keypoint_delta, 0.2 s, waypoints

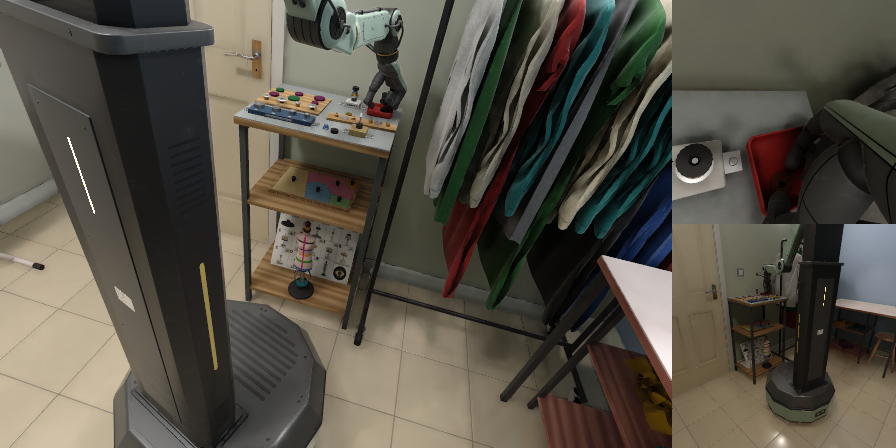R 182 378 1133, -26 95 -17, 81 31 50, 17, tips 22 31 129, 23 81 131, 8 52 84, -13 49 74. Base. Camera 1209, 8 60 80, 99 -13 0

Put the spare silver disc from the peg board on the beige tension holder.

R500500500504502502496499498t500501500i500500500m500501503r500499504
